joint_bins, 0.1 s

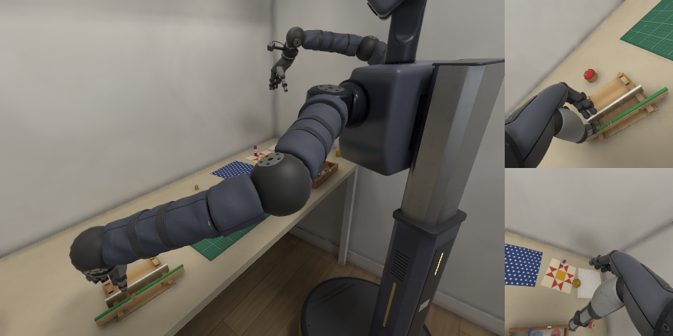R joints 113 10 -88 82 -103 88 -108, 577 41 402, 0 0 -100, 100 0 0, 96, tips 15 -12 123, 21 106 124, 4 106 125, -13 107 122, -28 104 102. L joints 101 130 -114 65 129 -51 -68, 110 779 88, 6 2 -100, -97 -25 -6, 12, tips 15 -34 125, 24 -60 126, 6 -61 126, -10 -40 66, -21 -39 59. Torso joints 710. Base. Camera -394 664 542, 82 -39 -42, -46 -89 -6

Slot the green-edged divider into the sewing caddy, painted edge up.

128 128 128 128 128 128 128 255 128 128 128 128 128 128 128 128 128 128 128 128 128 128 128 132 128 125 126 128 128 126 32 128 128 128 128 128 128 128 128 128 128 128 128 128 128 128 128 128 128 128
